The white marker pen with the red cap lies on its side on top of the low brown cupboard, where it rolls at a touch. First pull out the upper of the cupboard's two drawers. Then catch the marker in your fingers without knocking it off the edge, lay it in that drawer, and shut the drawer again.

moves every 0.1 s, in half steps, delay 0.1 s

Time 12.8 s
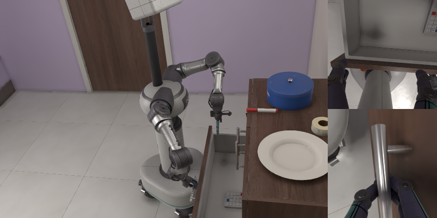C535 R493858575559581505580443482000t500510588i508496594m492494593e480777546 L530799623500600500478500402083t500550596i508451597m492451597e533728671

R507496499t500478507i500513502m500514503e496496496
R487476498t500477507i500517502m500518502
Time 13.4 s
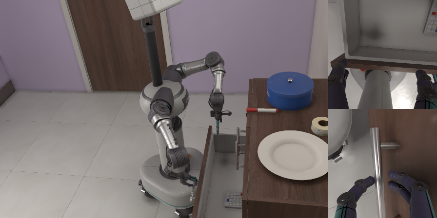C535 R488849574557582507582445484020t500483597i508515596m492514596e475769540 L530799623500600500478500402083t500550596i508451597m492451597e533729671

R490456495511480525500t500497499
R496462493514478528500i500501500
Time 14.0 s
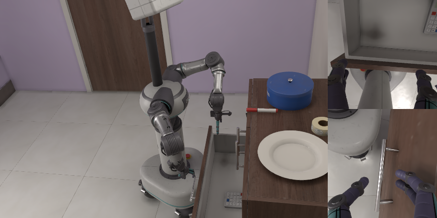C535 R484833572527592528596472500034t500477596i508522597m492522597e474744536 L530799623500600500478500402083t500550596i508451597m492451597e533729671

R532424482502468517500
R541414483498468513500
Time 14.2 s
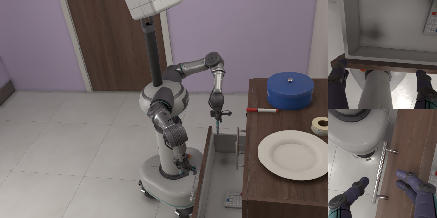C535 R487824570512594533597482514033t500477596i508522597m492522597e478728540 L530799623500600500478500402083t500550596i508451597m492451597e533729671

R548408482495468510500
R555406481493468504500
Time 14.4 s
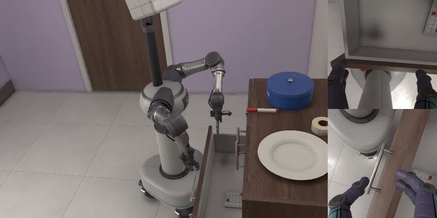C535 R492814568504594533596487526033t500477596i508522597m492522597e477718545 L530799623500600500478500402083t500550596i508451597m492451597e533729671

R556408482492470499500
R556408482490470498500
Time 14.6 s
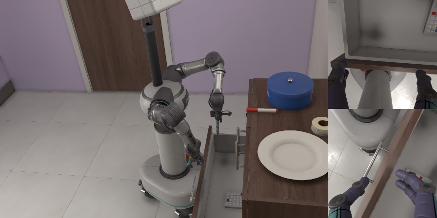C535 R496807566501595531593488535033t500477596i508522597m492522597e476714547 L530799623500600500478500402083t500550596i508451597m492451597e533729671

R556410482490470498500
R559410482492470497500
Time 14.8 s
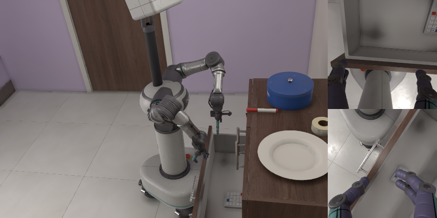C535 R503796564498596527588489545033t500477596i508522597m492522597e473708551 L530799623500600500478500402083t500550596i508451597m492451597e533729671

R559410482492470497500
R558410484490470498500
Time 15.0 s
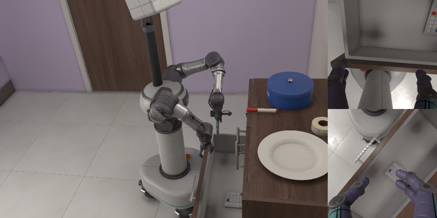C535 R509786562496597523583490556033t500477596i508522597m492522597e472705553 L530799623500600500478500402083t500550596i508451597m492451597e533729671

R559412488492470497500
R561412494492472494500
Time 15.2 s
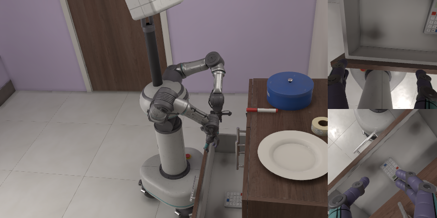C535 R516776560495598519575491565033t500477596i508522597m492522597e472703556 L530799623500600500478500402083t500550596i508451597m492451597e533729671

R564414500489472491500
R569418509489472488500
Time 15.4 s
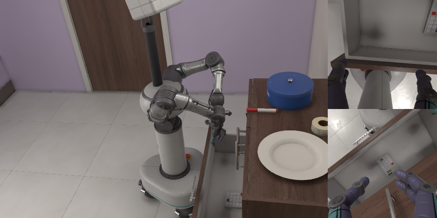C535 R525764559496599514566492575033t500477596i508522597m492522597e476701560 L530799623500600500478500402083t500550596i508451597m492451597e533729671

R570422516490472485500
R572426524490472482500
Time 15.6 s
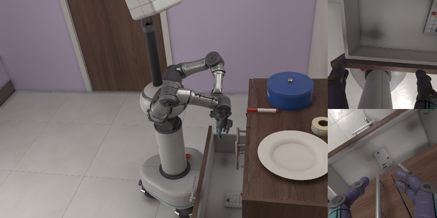C535 R530757560498599511559492580033t500477596i508522597m492522597e478701561 L530799623500600500478500402083t500550596i508451597m492451597e533729671

R576430532490474480500
R577438539490476477500
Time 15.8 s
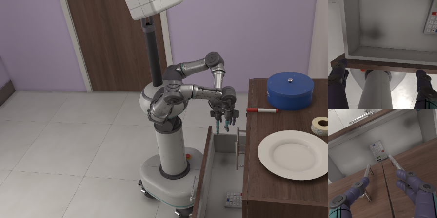C535 R538749562503600507549492587033t500477596i508522597m492522597e482701565 L530799623500600500478500402083t500550596i508451597m492451597e533729671

R575442546492478473500
R573448553493480471500
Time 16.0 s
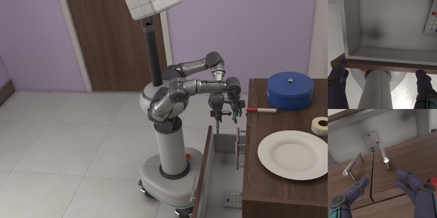C535 R549740568514599504538491592033t500477596i508522597m492522597e489701571 L530799623500600500478500402083t500550596i508451597m492451597e533729671

R569456554493480474500
R554468543494484478500
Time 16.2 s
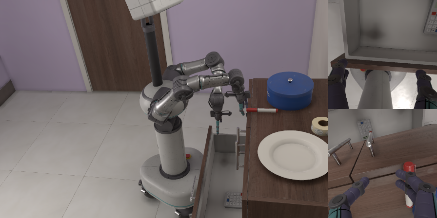C535 R558735574524597503529490595033t500477596i508522597m492522597e493703576 L530799623500600500478500402083t500550596i508451597m492451597e533729671

R538478531497490484500
R519488515498496491500
